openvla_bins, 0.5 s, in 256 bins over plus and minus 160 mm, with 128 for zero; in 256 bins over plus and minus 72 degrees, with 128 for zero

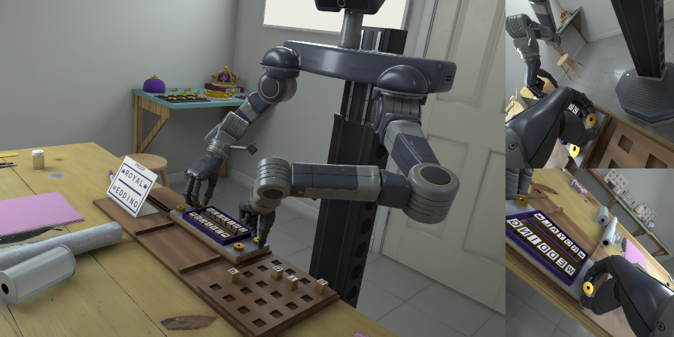R -145 94 1190, -14 95 28, -64 12 -76, 26, tips 14 27 124, 24 68 125, 6 68 125, -10 40 59, -21 40 53. L 16 168 1020, -11 92 37, 15 38 -91, 24, tips 16 -28 124, 24 -68 125, 6 -67 125, -10 -41 59, -21 -40 53. Base. Camera 530, 10 -94 -32

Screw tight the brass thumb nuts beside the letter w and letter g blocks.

127 129 129 137 47 101 73 128 128 128 128 128 128 129 128 128 128 128 131 128 127 132 129 128 128 136 48 101 70 128 128 128 128 128 128 128 128 128 128 128 130 128 128 130 128 128 128
